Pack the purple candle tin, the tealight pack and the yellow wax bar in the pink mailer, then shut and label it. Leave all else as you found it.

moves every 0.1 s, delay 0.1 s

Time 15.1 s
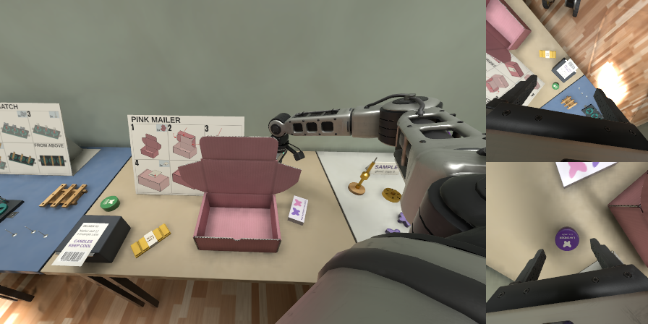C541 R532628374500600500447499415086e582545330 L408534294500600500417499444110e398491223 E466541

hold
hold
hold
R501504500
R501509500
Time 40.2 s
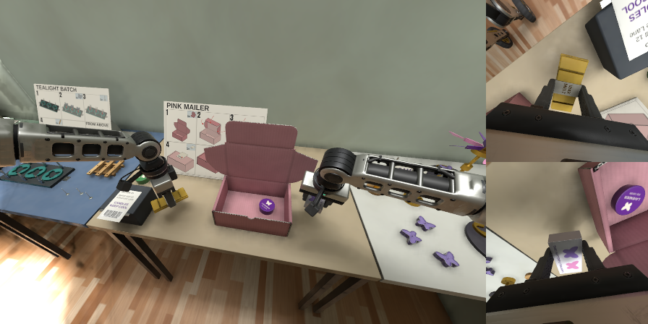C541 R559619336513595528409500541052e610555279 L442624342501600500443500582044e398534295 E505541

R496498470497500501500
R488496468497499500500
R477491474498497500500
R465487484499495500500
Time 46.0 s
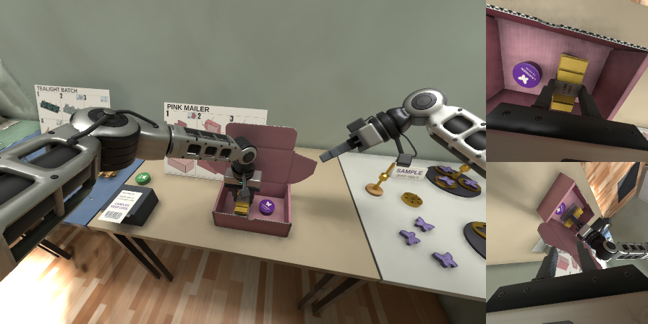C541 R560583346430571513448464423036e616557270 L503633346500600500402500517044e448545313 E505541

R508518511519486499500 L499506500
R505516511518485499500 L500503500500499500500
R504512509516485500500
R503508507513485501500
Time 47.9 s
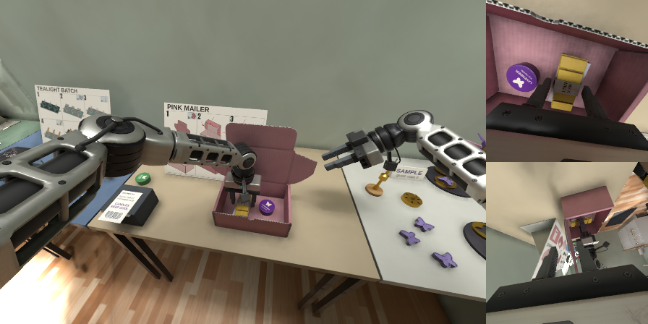C541 R565593353425564513483500401036e611563274 L503635347500600500401500517060e449547312 E505541

L500472500
L498463500500502499500
L494460501501505498497
Re500500500 L486465502502511495500e473477498
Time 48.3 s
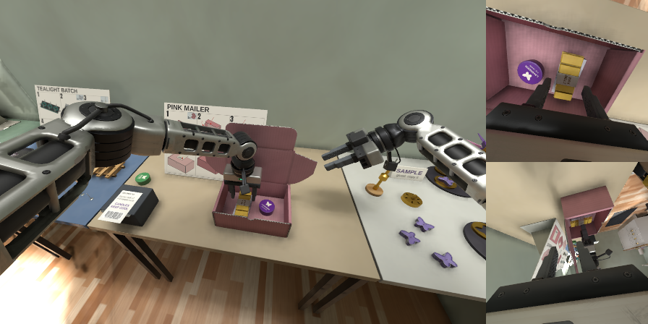C541 R565593353425564513483500401036e611563274 L502622347501600501402501519060e442538313 E505541

L479473503502516493497
L472481505502518491500
L468486507502519491497
L466489509502518491500
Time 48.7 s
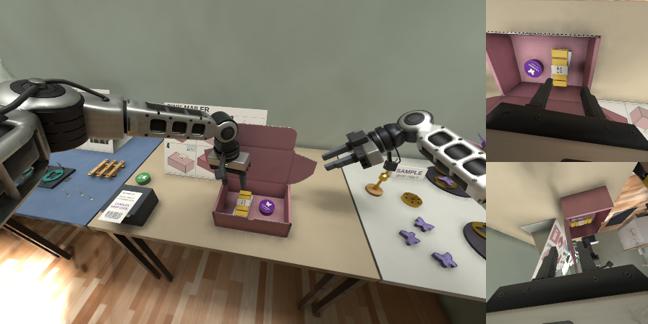C541 R565593353425564513483500401036e611563274 L494612348511599502408509539054e429533311 E505541

L467491510501516491497
L469493512501515492500e473505488
L472494513502514491497e479505490
L476494514502513490500
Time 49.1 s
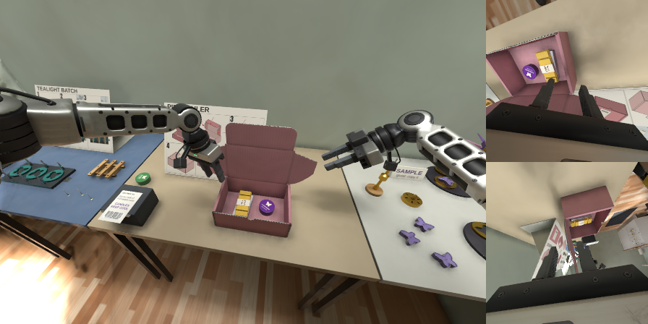C541 R565593353425564513483500401036e611563274 L478607353527596499425521563045e412536304 E505541

L478494515503513490497
L482494516505514490500
L486494516506514490497
L490493516507514489500
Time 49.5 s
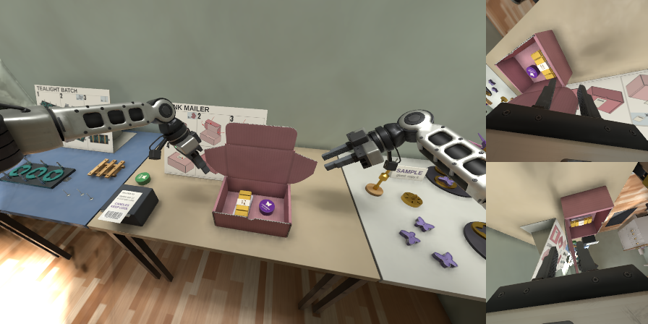C541 R565592353425564513483500401036e611563274 L469604360542591497444528578039e408540302 E505541

L493492515508515488500
L497491514509515488500
L500491513510516488496
L502490511512517488500
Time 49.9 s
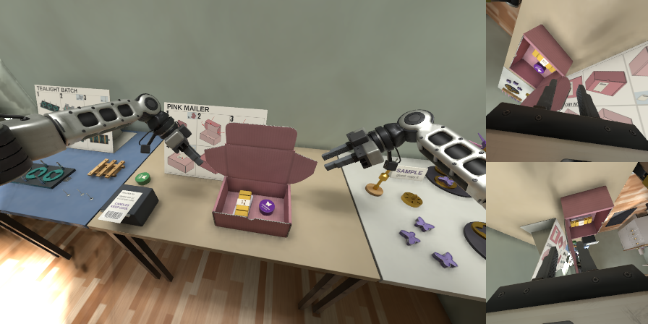C541 R565592353425564513483500401036e611563274 L467600366557582497469526592035e409545302 E505541

L503490508512518488500
L501489506512518488500
L500490505511518489500
L497491504510516491500
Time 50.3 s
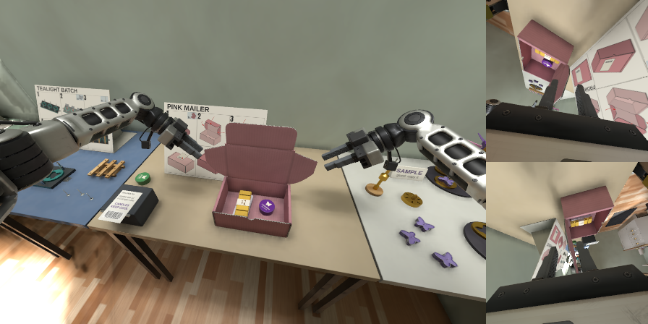C541 R565592353425564513483500401036e611563274 L467596370569572493496513599035e412548303 E505541

L497493503508513493500
L497495502505509495500
L498497502503505497500
hold
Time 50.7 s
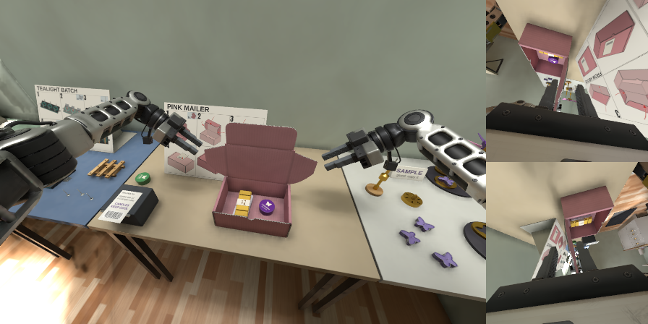C541 R565592353425564513483500401036e611563274 L466593371575565487516501599035e419549307 E505541

L500499500500501500500
hold
hold
R497502500 L503503499
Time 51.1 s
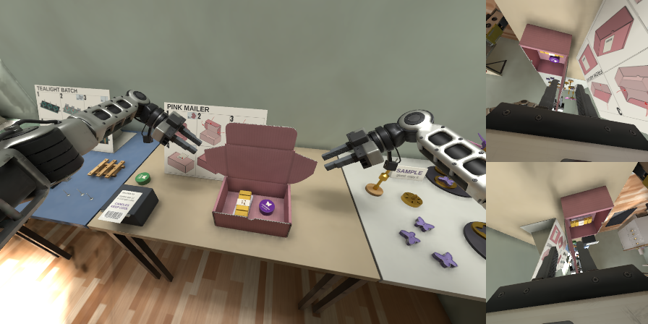C541 R565592353425564513483500401036e611563274 L466592371575564486519500598035e421548307 E505541

R493506501 L506506498500499500500
R487511502 L510511496e492503495
R482514502 L514515494500498500500e491505495
R481515502 L516515495
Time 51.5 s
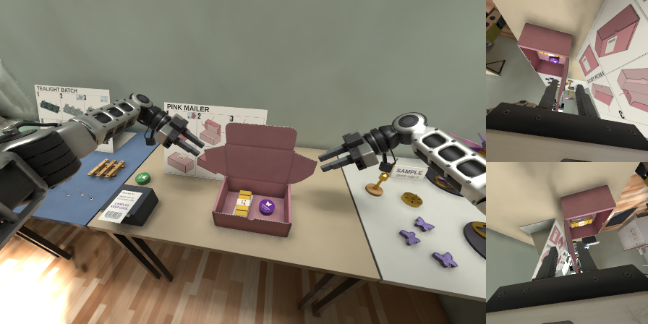C541 R561595354425564513483500401036e610564275 L468595370576564486518500598035e419549306 E505541

R483514502500500500492 L516514496500499501493
R487512502 L514512497
R491508502 L509508498500500500500
R495504501 L504504499
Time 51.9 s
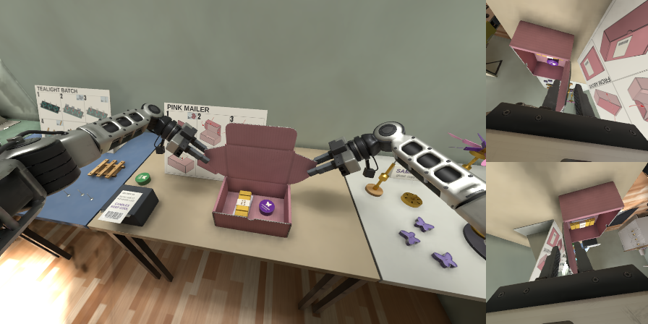C541 R554602355425564513483500401028e606568276 L476602368575565487516500599028e419553305 E505541

hold
hold
R500500500500500500471 L500500500500500500472
hold
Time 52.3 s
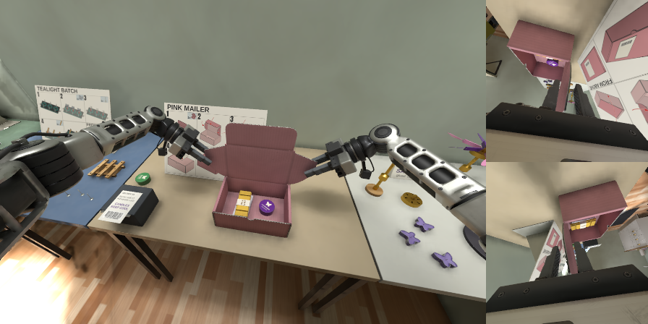C541 R553602355425564513483500401028e606568277 L476603368575565487516500599028e419553305 E505541

hold
hold
hold
hold
R500500499500503500500 L500500499500497500500
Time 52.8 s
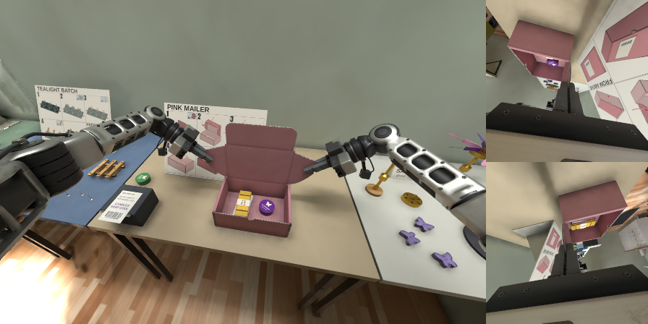C541 R553602355425564513483500401002e606568277 L476603368575565487516500599002e419553305 E505541

R499500497500507500500 L500500497500493500500
R498500495500513500500 L500499494500488500500
R497500493500517500500e519500476 L501499492500483500500
R497500491500520500500e520497475 L501499491500480500500
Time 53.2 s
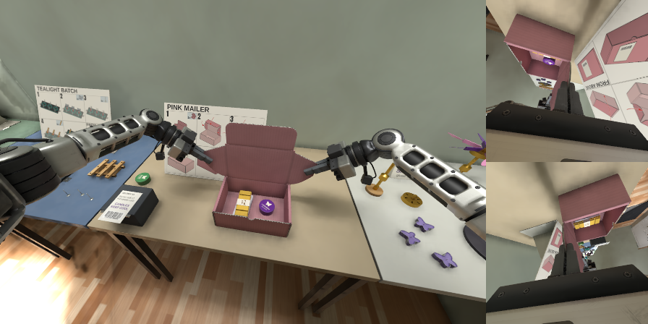C541 R552602353428564527465500406002e612569269 L476603366576565501498500600002e407554299 E505541

R496500491500521500500 L501499491500479500500
R496500492499519500500 L502499492500481500500e477490484
R497500494499517500500 L502499492500483500500e482488487
R497501495500516500500 L502499493500484500500e487488491
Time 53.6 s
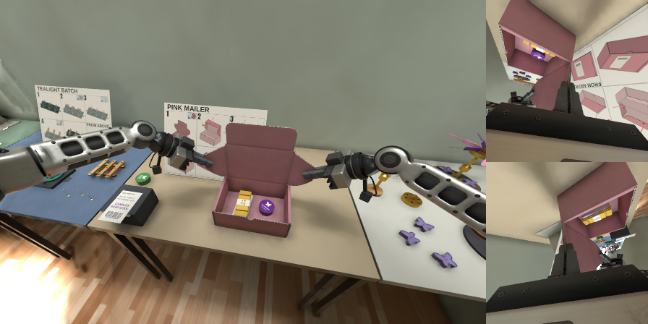C541 R551602350438564545442500419002e617568261 L477603363573565522472500596002e398551293 E505541

R496501495499515500500 L502499494500484500500
R496501495499515500500 L502499495500485500500
R496501495499515500500 L502499495500485499500
R496501495499515499500 L503499494499485499500
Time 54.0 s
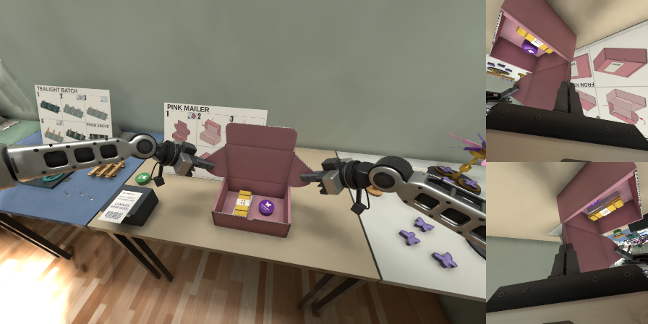C541 R548602347451563560422500437002e619568257 L478603359565565541447499585002e393544289 E505541

R496501496499514499500 L503499494499486499500e498498498
R496501497499514500500 L504500494499487499500
R495501497499515499500 L505500495500486499500
R495501497500515499500 L505500495500485499500
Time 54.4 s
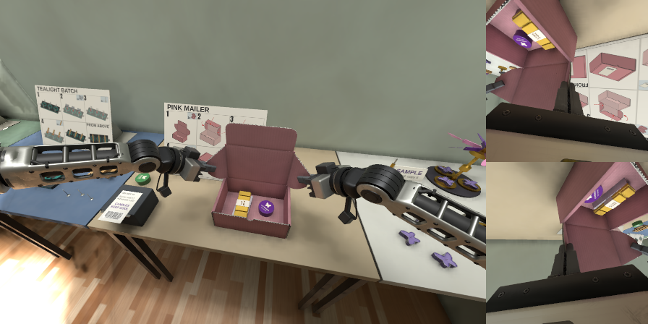C541 R546602346464564568412500453002e617572256 L479603357556565552432500574002e392544288 E505541

R495501497500515500500 L505499496500485500500
R494501497500515500500 L505500496500484500500
R494501498500516499500 L505501496500484499500
R493502498501518499500 L505501495501482499500
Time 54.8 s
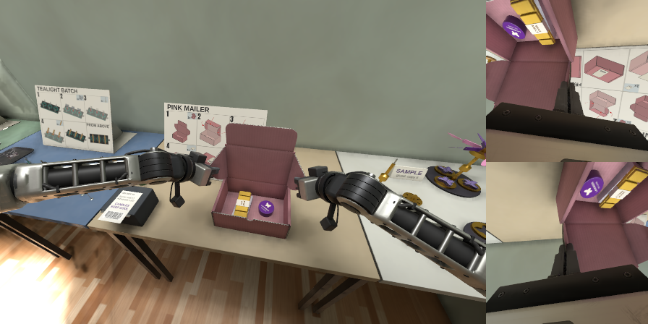C541 R544602344481563575403500476002e610580258 L482603355542564564416499555002e394552288 E505541

R492503497502520500500 L507501495502480499500e517517510
R491503497503520500500 L508502495503480498500e522518512
R491504497504519500500e468518509 L507503495504480498500
R492506496506516500500e476514503 L505504494506484497500
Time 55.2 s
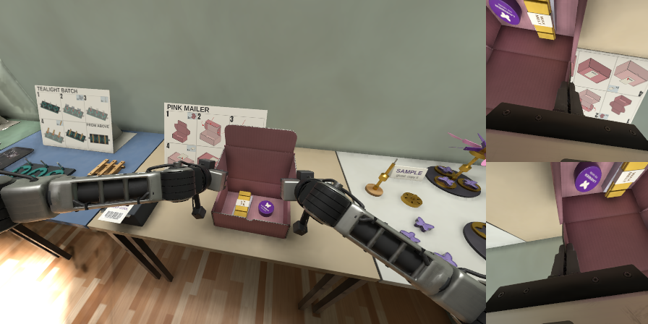C541 R540603343505560580400500506002e597590262 L485603353521560577404499527002e402561292 E505541

R494507494509511499500 L503505493508489497500
R497509492511505499500 L500507492511494498500
R499511492513501498500 L499508492513498498500
R499512492514500497500 L498509492513500498500
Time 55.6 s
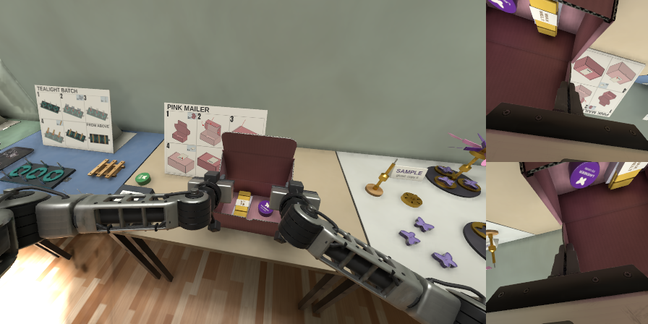C541 R538605341517546587402499520002e590595260 L486606349512546588401501514002e408570292 E505541

R499512492513500498500 L498510493513500498500
R500512493512500498500 L498510494512499498500
R500512493512500498500 L499509494511499498500e504511494
R500511494509500499500 L499507495509499499500
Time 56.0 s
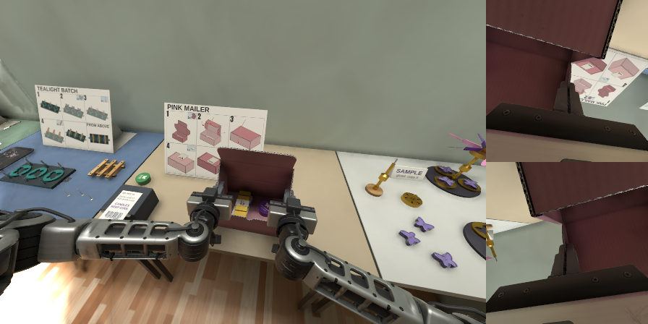C541 R537609338519524595402499520002e591598253 L485610346514525596401502514002e408577286 E505541

R500508496505500499500 L499505497505500500500
L499503499501500500500
hold
R500504499
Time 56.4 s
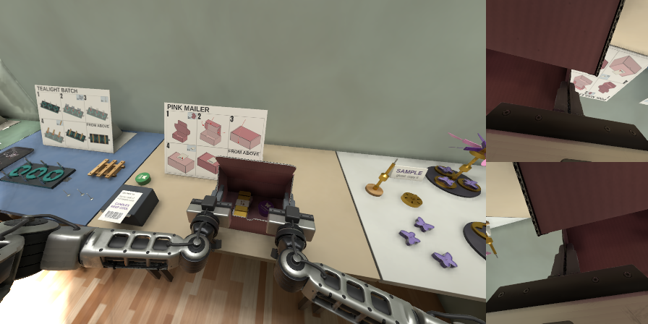C541 R537610336519516597402498519002e591599250 L485611345515516598401502515002e409579285 E505541

hold
R500500500500500500500
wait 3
R500500500500500500500
hold
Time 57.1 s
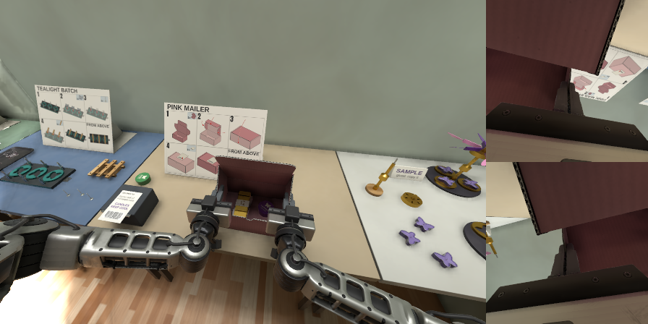C541 R537610336519517597402499519002e591599250 L485611345515517597401502514002e409579285 E505541

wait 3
R500500500500500500510
R500500500500500500506
R500500500501500500513
hold
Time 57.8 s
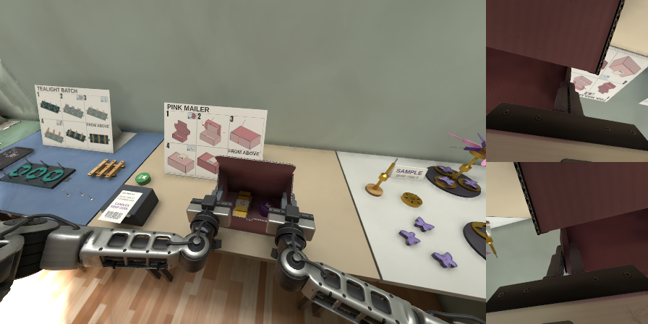C541 R537610336519517597402499519012e591599250 L485611345515517597401502514002e409579285 E505541

hold
hold
hold
hold
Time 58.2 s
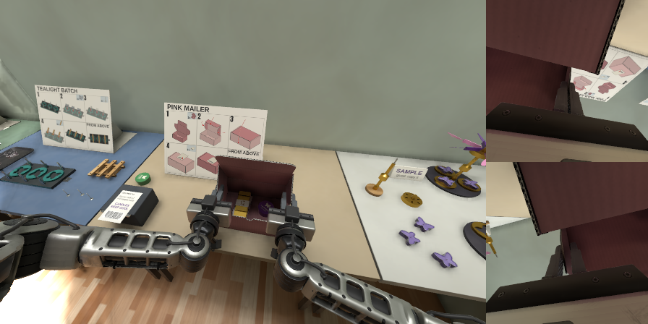C541 R537610336519516597402499519024e591599250 L485611345515517597401502514002e408579285 E505541

R500501499
R500503498499500501500
R499503493
R497499483
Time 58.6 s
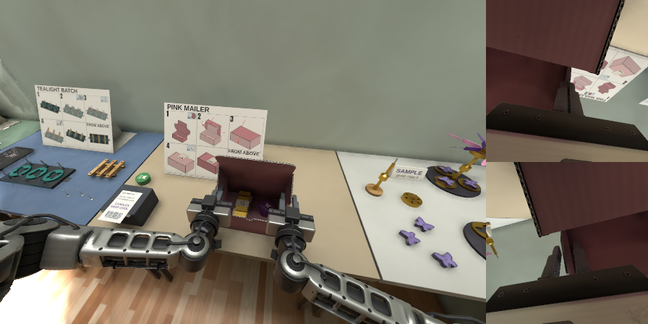C541 R537611336519517597402498519024e591599250 L485611345515517597401502514002e408579285 E505541

R496496477499499499503
R498494479496496498500
R501494486492492497505
R504494496488487495500e527482506
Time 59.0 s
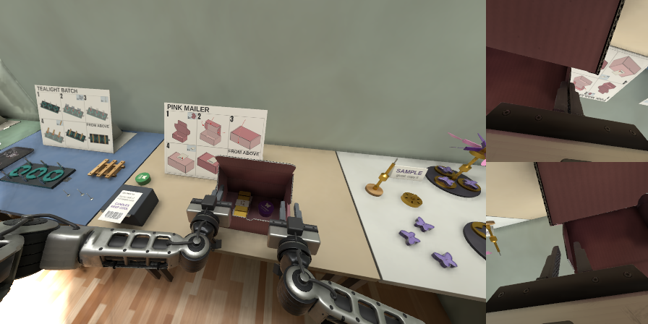C541 R536609327515522597401501515032e593599246 L485611345515517597401502515002e409579285 E505541

R505493504485484494505e531475513
R505492507484483494500e529472514
R503492507485484495505e526471514
R502492506486485496500e522471515
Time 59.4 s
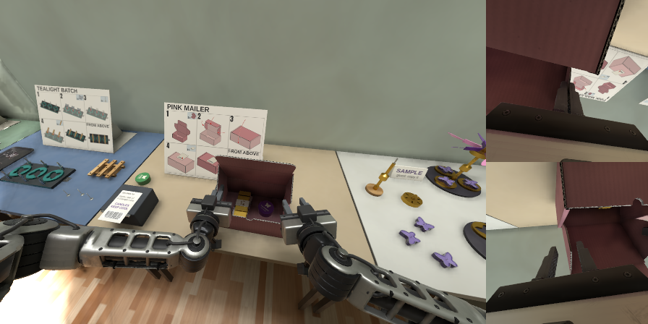C541 R538606328495542591401511490042e605589249 L485611345515517597401502514002e408579285 E505541

R501491505487485496506
R500490505487486497500
R500489505487486497505
R499488504488486497500
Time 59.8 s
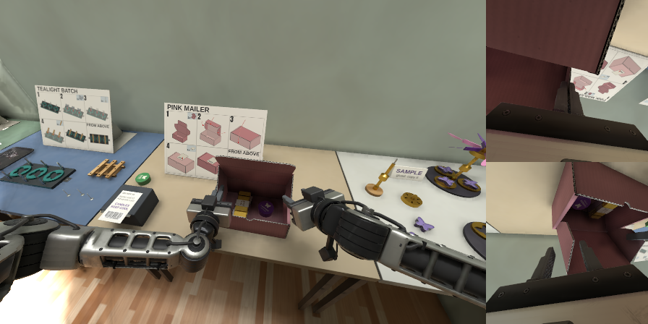C541 R538602330479560577407512466053e614577256 L485611345515517597401502514002e409579285 E505541

R497487503488486497506
R496485503487485497500
R494482502487484497505
R491478502487483496500
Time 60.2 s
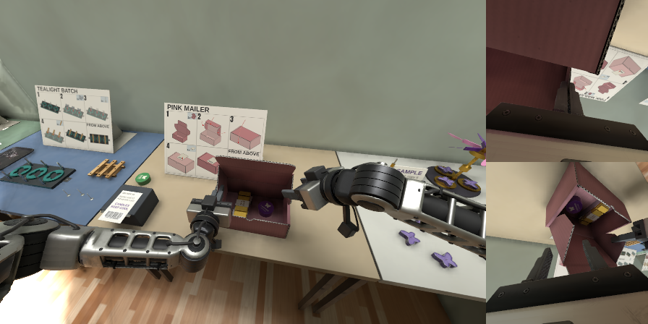C541 R537595332467574559418508444064e617566263 L485611345515517597401502514002e409579285 E505541

R487474502487481495506
R482469503487480494500
R476467505488480492505
R470467508491481490500
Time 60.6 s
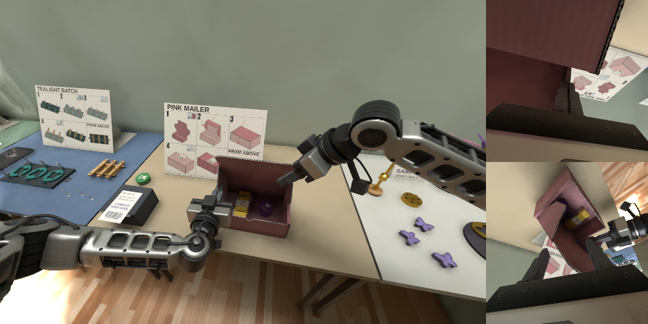C541 R529581334461587529441501419075e608555281 L485611345514517597401502514002e408579285 E505541

R466470512493483489504
R464476517495486487500
R463484521496488486500
R464493525498490486500
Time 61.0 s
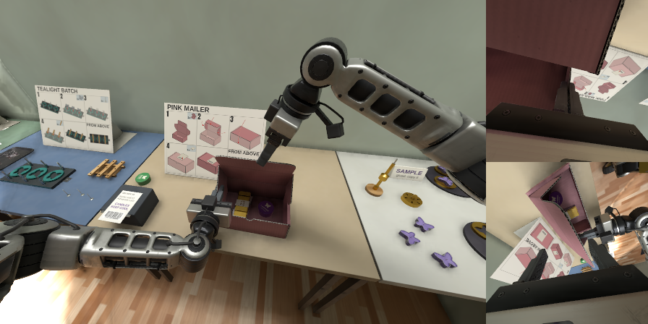C541 R515570340472595515460502409079e592546295 L485611345514517597401502514002e409579285 E505541

R468501526498492487500
R474508525497492487500
R481512522496492488500
R487513517496493490500
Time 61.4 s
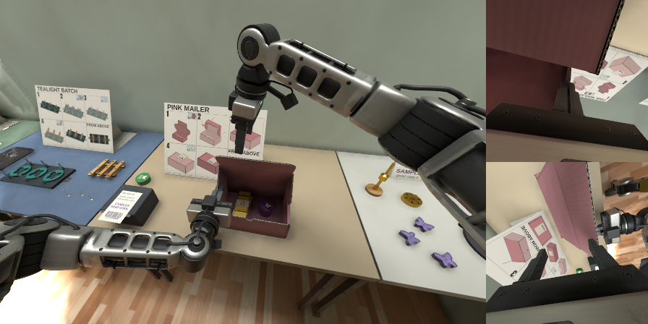C541 R502571350490599506474503404079e565536304 L485611345515517597401502514002e409579285 E505541

R492512512497494492500
R497508507498496495500
R499505504499498498500
hold
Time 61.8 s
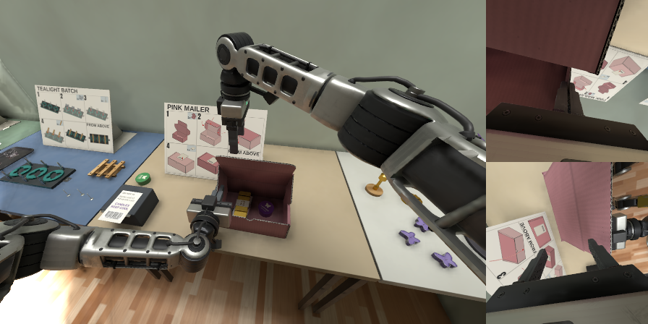C541 R499575355500600500482500402079e549533304 L485611345515517597401502514002e409579285 E505541

hold
hold
R500502498
R499503495
R498505491
